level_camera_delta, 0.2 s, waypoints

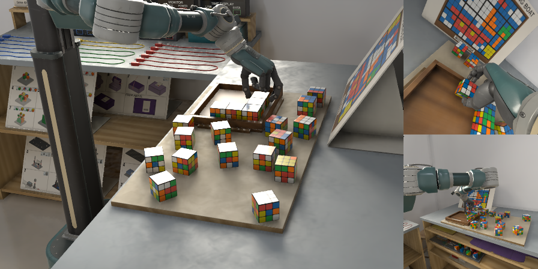R 118 594 1366, 1 100 3, 94 0 -33, 48, tips 15 15 125, 24 79 126, 7 78 125, -10 40 66, -22 39 59. Base. Camera 657, -3 46 89, 100 6 0

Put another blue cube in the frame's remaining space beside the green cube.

R507480499499500500502t500498500i500501500m500502500r500500500l500500500 B500500500
